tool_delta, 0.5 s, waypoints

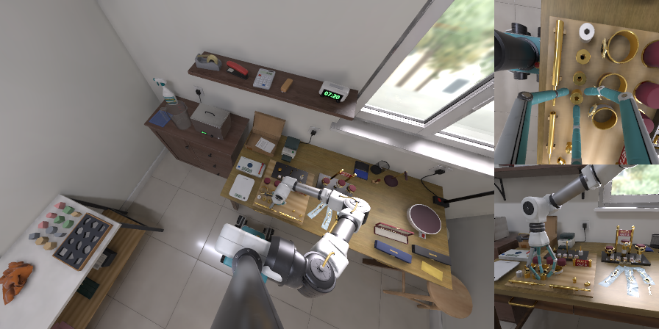R 199 1225 258, 0 100 -1, 70 1 72, 36, tips 0 -25 200, 21 12 199, -21 12 199. Base. Camera 1256, 0 91 42, 100 0 0

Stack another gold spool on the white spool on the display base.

R500500500500500500471t500512500i491495501m509495501
